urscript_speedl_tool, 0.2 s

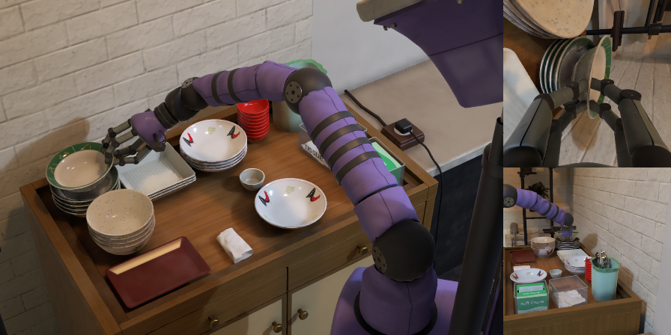R -357 1256 1491, -82 52 -25, -48 -85 -19, 0, tips 19 -5 145, 18 8 146, -18 7 146, -18 -6 145. Camera 2065, -1 66 75, 100 2 0

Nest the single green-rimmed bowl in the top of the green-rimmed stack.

speedl(in_tool([0.003, -0.073, 0.042, -0.24, -0.04, -0.05]), a=5)
rq_move(255)
set_thumb([0.000, 0.000, 0.000])
set_index([0.000, 0.000, 0.000])
set_middle([0.000, 0.000, 0.000])
set_ring([0.000, 0.000, 0.000])
